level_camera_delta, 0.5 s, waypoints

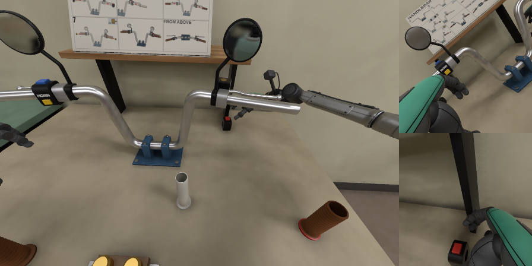R 161 325 542, -70 71 0, 0 1 100, 75, tips 15 2 125, 23 92 125, 6 92 125, -10 40 66, -21 39 60. L -378 239 188, 13 89 45, -23 46 -86, 66, tips 15 -6 124, 23 -87 126, 7 -87 125, -10 -41 66, -22 -39 59. Base. Head -6 26. Camera 425, 2 64 77, 100 -2 0

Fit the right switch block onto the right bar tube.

R478561506501497500496t500501500i500498500m500498500r500500500l500501500 L500500500500500500499t500500500i500500500m500500500r500500500l500500500 B500500500 E501500
